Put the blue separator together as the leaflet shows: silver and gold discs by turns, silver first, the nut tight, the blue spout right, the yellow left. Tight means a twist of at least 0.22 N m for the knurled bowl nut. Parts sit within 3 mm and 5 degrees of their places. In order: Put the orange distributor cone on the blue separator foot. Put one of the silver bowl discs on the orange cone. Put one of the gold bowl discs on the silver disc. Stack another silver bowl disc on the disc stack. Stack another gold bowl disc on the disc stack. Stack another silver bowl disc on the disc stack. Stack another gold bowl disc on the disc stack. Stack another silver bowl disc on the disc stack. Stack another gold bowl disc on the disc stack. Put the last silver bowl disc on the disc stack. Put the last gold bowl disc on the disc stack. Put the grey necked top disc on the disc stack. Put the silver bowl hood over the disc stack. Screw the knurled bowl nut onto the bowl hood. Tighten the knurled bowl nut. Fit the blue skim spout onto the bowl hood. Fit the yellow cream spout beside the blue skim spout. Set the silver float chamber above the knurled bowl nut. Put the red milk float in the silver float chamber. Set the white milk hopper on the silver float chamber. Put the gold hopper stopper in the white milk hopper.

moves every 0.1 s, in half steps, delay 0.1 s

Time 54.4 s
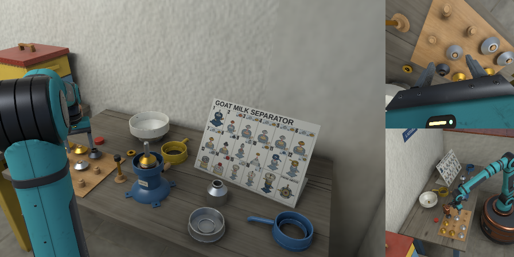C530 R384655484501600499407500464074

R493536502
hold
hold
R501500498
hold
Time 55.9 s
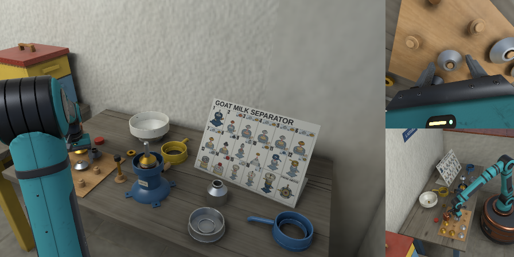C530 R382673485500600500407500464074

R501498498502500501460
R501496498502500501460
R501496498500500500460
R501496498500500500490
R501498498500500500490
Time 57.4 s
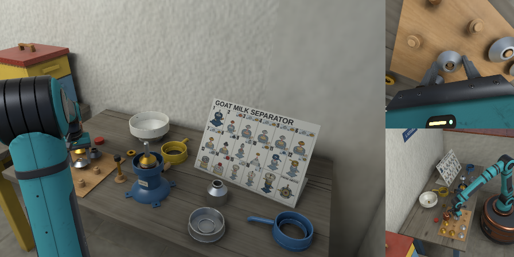C530 R382668484500600500407500464057

R545430479
R571420468
R589412460
R602408454
R607410452
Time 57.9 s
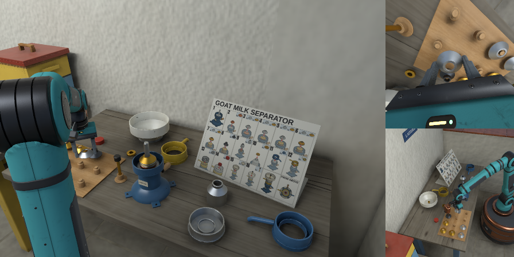C530 R394655480500600500407500464057

R612412452
R612414450
R614416451
R615418449
R618420448
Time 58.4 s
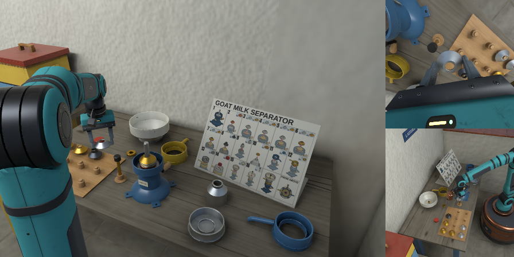C530 R416637470499600500407500464057

R619424448
R622428447
R625434446
R625444446
R618462448
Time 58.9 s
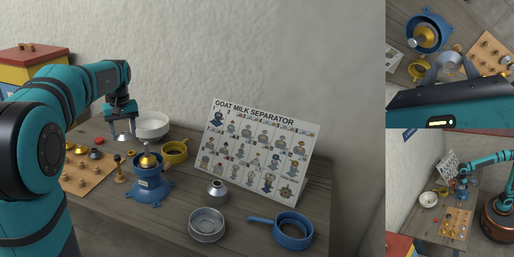C530 R441623460499600500407499464057

R605484453
R576510466
R549526481
R523526490
hold
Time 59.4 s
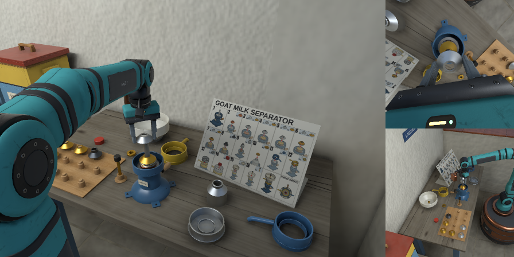C530 R458623453500600500407500464057

hold
hold
hold
R500510500
R501520498
R501528498
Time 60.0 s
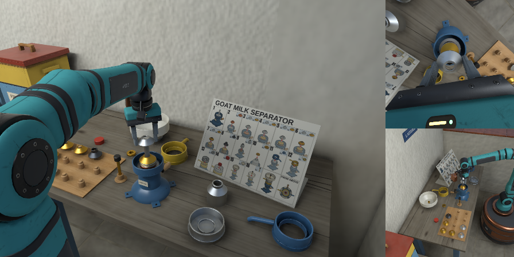C530 R459625453500600500407500464057

R499528497
R499532497
R499542497
R501554498
R501560498
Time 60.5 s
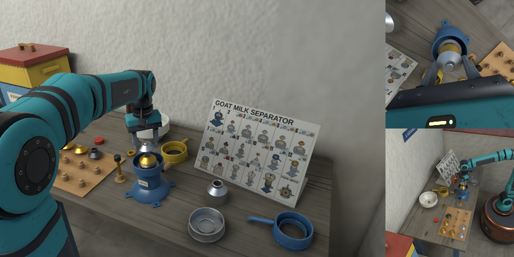C530 R459632453500600500407500464057

R501554498
R499540497
R499522497
hold
hold
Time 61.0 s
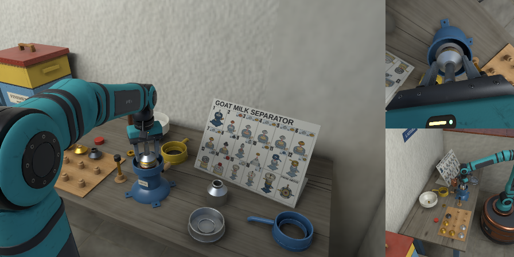C530 R458641453500600500407500464057

hold
R501498498500500500513
hold
hold
hold
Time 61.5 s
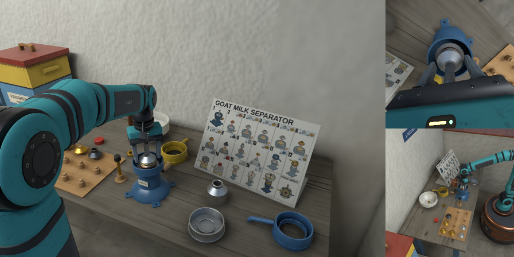C530 R459642453500600500407500464070

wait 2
R498474499
R498450499
R501424498
R499412497
R491412505
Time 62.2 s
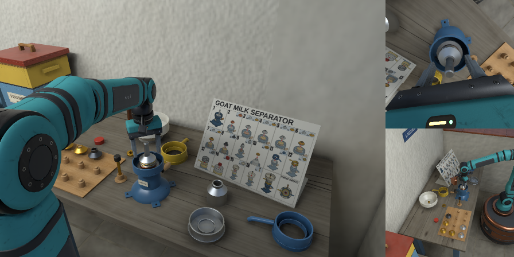C530 R459632453500600500407500464070

R477420515
R450440534
R423460553500500500504
R400484568
R389502574
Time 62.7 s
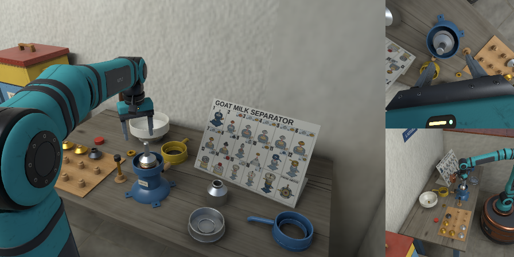C530 R448621461501600500407500464074

R386516577
R386526577
R386532577
R386536577
R388540576
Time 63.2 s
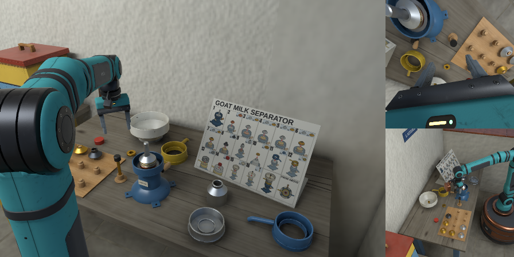C530 R427625475501600500407501464074

R388544576
R391548575
R391548575
R391552573
R393554574
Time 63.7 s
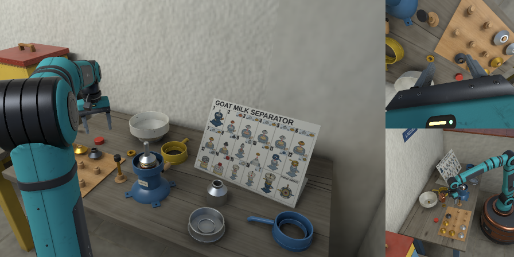C530 R404634491501600499407501464074

R394558572
R397562571
R397566569
R403568567
R418570556
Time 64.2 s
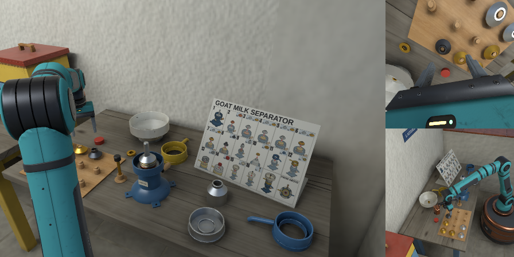C530 R380648507501600500407500464074

R436570543
R462562526
R480552512
R495532502
hold
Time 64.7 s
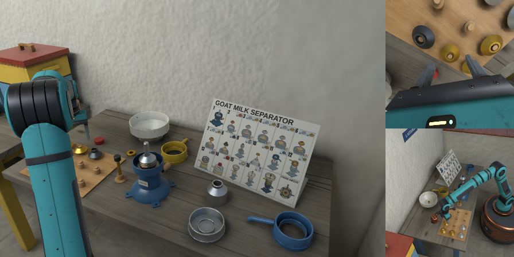C530 R372661513500600500407500464074

hold
R501498498
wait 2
R501512498
R501528498
R501542498
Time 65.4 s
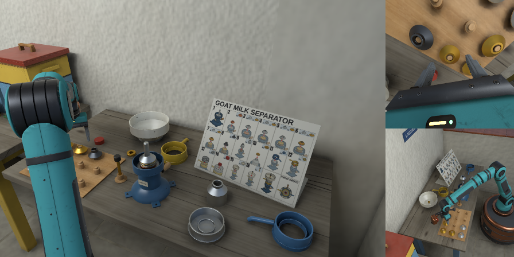C530 R372664513500600500407500464074

R501546498
R501542496
R501536498
R501524498
hold
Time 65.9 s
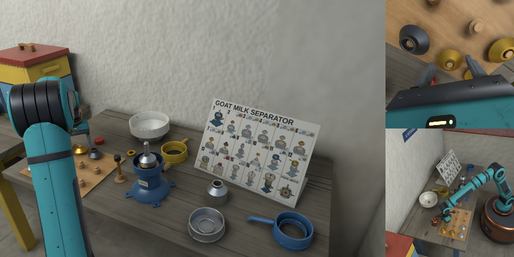C530 R372672513500600500407500464074

hold
R501498498502500501460
R501496498500500500460
R501496498500500500460
R501496498500500500490
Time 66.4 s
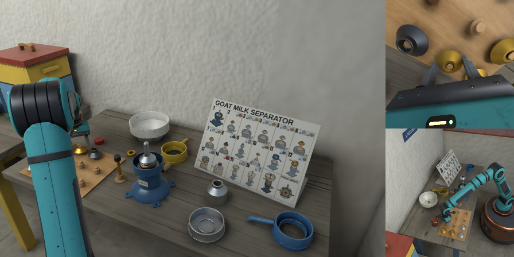C530 R372673513500600500407500464057

R501498498500500500490
R501496498500500500490
hold
R501496498
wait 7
R503496499
hold
hold
R501476498
R501458496
R507444492
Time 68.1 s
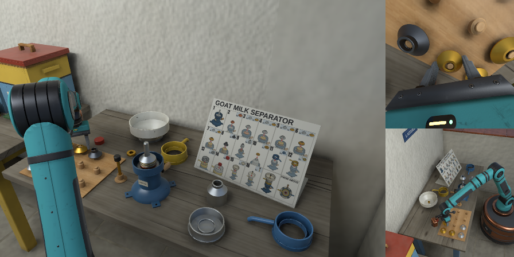C530 R372671513500600500407500464057

R519442484
R540438471
R561432455
R581426442
R591422433
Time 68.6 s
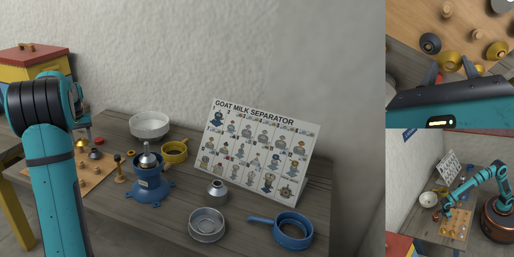C530 R380658507500600500407500464057

R599422429
R600424426
R602426426
R602428426
R605430425
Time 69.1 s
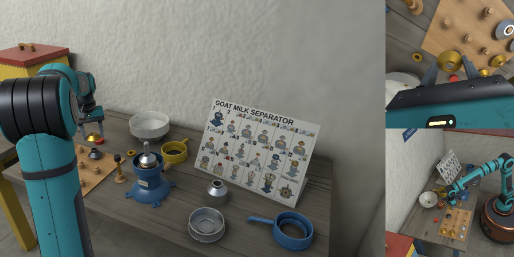C530 R401644493500600500407500464057

R605432425
R606434423
R607436424
R608438422
R608440422
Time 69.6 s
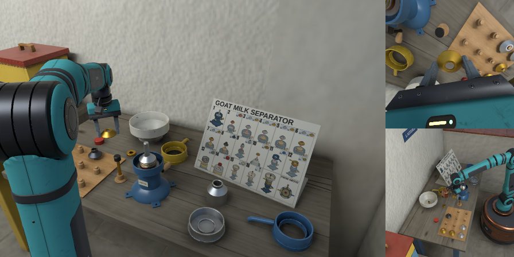C530 R420632480500600500407500464057

R609444421
R611446421
R613452420
R613462420
R606478423
